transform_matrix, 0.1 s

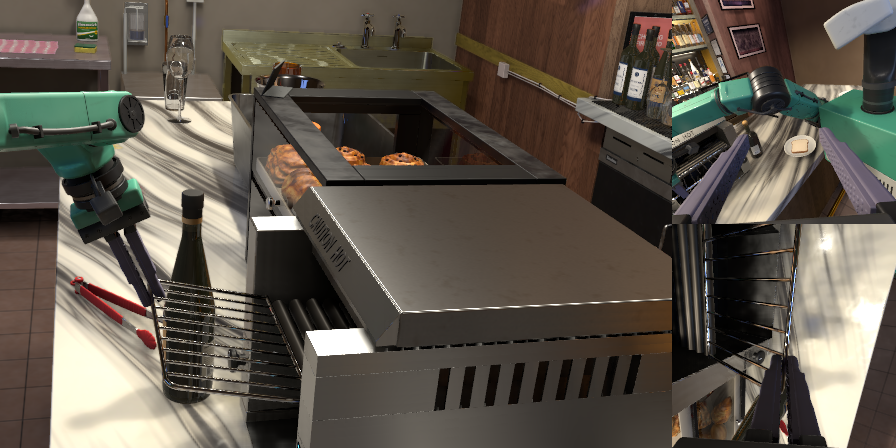R 568 -283 255, 11 -39 -92, -26 88 -40, 5. L 330 58 506, -47 -86 -18, -86 49 -13, 80. Camera -406 -481 743, 93 -2 -36, 1 -100 8
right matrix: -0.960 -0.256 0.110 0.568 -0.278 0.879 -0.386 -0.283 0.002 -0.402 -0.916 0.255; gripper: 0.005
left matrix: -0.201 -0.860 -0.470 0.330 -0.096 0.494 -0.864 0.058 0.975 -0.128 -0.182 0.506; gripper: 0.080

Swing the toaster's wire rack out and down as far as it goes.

right matrix: -0.961 -0.260 0.098 0.567 -0.278 0.902 -0.331 -0.279 -0.002 -0.345 -0.939 0.229; gripper: 0.000
left matrix: -0.201 -0.860 -0.469 0.331 -0.097 0.494 -0.864 0.058 0.975 -0.128 -0.182 0.505
